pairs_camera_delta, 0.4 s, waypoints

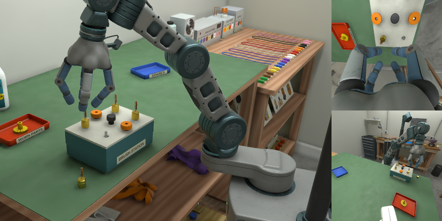R -205 -27 975, -21 89 40, 18 44 -88, 40, tips 0 -29 158, 30 0 157, 0 30 157, -29 0 157. Base. Camera 1653, 5 -90 -44

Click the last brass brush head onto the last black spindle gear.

position x=+5 y=+140 z=-53 rotation rx=+1.7 ry=+4.4 rz=-8.5 grip=+1 thumb thumb_x=+0 thumb_y=+0 thumb_z=+0 index index_x=+0 index_y=+0 index_z=+0 middle middle_x=+0 middle_y=+0 middle_z=+0 ring ring_x=+0 ring_y=+0 ring_z=+0
